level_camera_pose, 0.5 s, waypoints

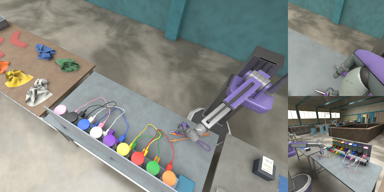R 352 1223 515, -38 92 10, 39 6 92, 9, tips 15 28 122, 15 67 123, 7 36 86, -9 31 78, -18 32 70. Base. Camera 1309, 5 83 56, 100 -6 0
R588806379462592510539506592009t500500500i500500500m500500500r500500500l500500500 B500500500

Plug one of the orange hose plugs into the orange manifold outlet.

R579821384460591510538507592009r500500499l501501500
